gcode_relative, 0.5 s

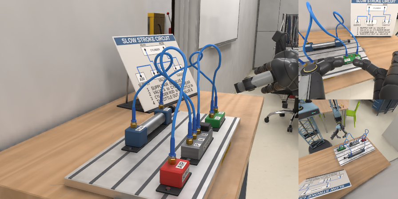R 643 227 150, 78 -45 -44, -52 -85 -3, 22, tips 0 -24 158, 30 124 157, 0 22 160, -30 124 157. Base. Camera 783 1074 319, 14 -96 -24, -99 -14 0

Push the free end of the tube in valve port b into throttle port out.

G91 G1 X-36.0 Y11.5 Z13.1 A0.9 B5.3 C2.9 S39.9
M100 (thumb) 0.0 -5.1 1.0
M100 (middle) 0.0 4.4 0.0
